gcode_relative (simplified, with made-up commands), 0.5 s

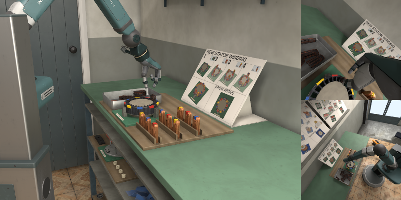R 405 -434 143, 3 8 -100, 52 -85 -6, 12, tips 15 27 125, 15 65 125, 6 44 75. Base. Camera -871 -470 462, 96 3 -29, 3 -100 -1

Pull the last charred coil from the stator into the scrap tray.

G91 G1 X-8.3 Y-11.0 Z-42.8 A-1.8 B-2.0 C-1.9 S6.0
M100 (thumb) -0.3 6.3 -0.5
M100 (index) 0.3 -3.1 -0.1
